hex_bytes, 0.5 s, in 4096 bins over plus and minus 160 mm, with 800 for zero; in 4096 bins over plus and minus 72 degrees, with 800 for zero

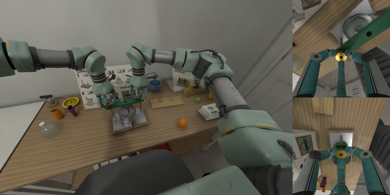R -36 386 419, 0 100 0, -20 0 -98, 22, tips 0 -19 146, 17 9 146, -17 10 146. L -203 387 363, 0 100 -1, 99 0 15, 23, tips 0 18 146, 17 -10 146, -17 -10 147. Base. Head -16 43. Camera 594, 0 69 73, 100 0 0

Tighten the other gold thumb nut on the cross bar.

8058078027FD804E5AF1C8007C182384482B8327AC81F8348087F880380A7FEE2FF1280082D8228487D78327BC7DF833800800800800800
